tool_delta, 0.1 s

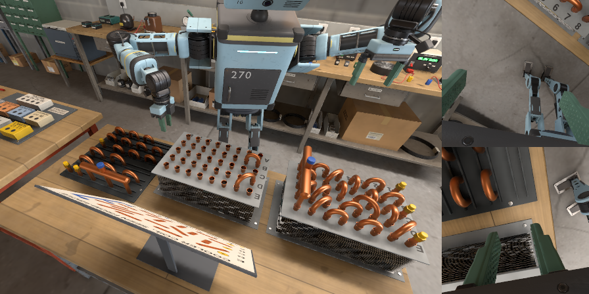R -217 543 722, 1 100 0, 34 0 94, 36. L 508 265 637, 0 100 0, -100 0 -4, 110. Base. Camera 705, 3 67 74, 100 -5 0

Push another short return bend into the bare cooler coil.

R549507525500500500500 B500500500
